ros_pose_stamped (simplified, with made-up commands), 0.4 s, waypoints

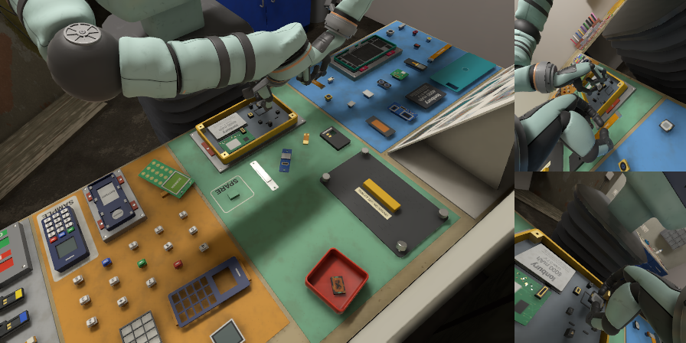R 319 40 40, 0 0 -100, -99 16 0, 7, tips 15 25 90, 15 52 92, 6 38 53. L 355 155 59, 0 0 -100, 0 100 0, 1, tips 15 -28 91, 15 -46 92, 5 -36 58. Base. Camera 771 -242 500, -53 28 -80, 57 82 -9
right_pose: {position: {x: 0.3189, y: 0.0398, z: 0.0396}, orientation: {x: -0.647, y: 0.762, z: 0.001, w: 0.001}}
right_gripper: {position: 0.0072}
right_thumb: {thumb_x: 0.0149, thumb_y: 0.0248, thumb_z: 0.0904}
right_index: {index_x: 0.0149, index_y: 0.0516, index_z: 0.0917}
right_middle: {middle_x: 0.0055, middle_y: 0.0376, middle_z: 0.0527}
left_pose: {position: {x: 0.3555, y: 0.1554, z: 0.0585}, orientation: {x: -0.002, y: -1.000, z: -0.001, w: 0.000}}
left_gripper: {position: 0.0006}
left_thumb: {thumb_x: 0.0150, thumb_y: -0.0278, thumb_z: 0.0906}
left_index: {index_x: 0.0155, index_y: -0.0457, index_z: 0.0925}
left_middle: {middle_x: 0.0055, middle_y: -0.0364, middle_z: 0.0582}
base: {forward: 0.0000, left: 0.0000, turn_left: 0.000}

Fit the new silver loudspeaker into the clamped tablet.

right_pose: {position: {x: 0.3084, y: 0.0419, z: 0.0198}, orientation: {x: -0.705, y: 0.709, z: 0.001, w: 0.000}}
right_gripper: {position: 0.0000}
right_thumb: {thumb_x: 0.0155, thumb_y: 0.0317, thumb_z: 0.0875}
right_index: {index_x: 0.0159, index_y: 0.0456, index_z: 0.0887}
right_middle: {middle_x: 0.0055, middle_y: 0.0376, middle_z: 0.0526}
left_pose: {position: {x: 0.3555, y: 0.1554, z: 0.0584}, orientation: {x: -0.002, y: -1.000, z: -0.001, w: 0.001}}
left_gripper: {position: 0.0000}
left_thumb: {thumb_x: 0.0161, thumb_y: -0.0322, thumb_z: 0.0891}
left_index: {index_x: 0.0161, index_y: -0.0413, index_z: 0.0901}
